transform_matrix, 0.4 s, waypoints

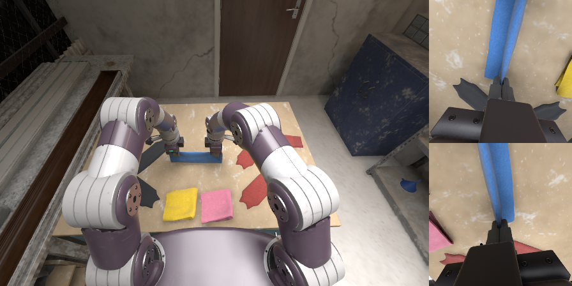R 503 -6 900, 9 0 -100, 100 0 9, 5. L 504 176 900, 10 1 -100, -100 -2 -10, 5. Base. Head 0 52. Camera 19 1 1599, 62 0 -79, 0 -100 0
right matrix: -0.001 0.996 0.094 0.503 1.000 0.001 -0.003 -0.006 -0.003 0.094 -0.996 0.900; gripper: 0.005
left matrix: 0.021 -0.995 0.097 0.504 -1.000 -0.020 0.011 0.176 -0.009 -0.097 -0.995 0.900; gripper: 0.005
base: 0.000 0.000 0.000
head: -0.001 0.906

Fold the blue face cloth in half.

right matrix: 0.000 0.996 0.085 0.478 1.000 0.001 -0.003 -0.006 -0.003 0.085 -0.996 0.877; gripper: 0.004
left matrix: 0.021 -0.996 0.088 0.478 -1.000 -0.020 0.011 0.177 -0.009 -0.088 -0.996 0.877
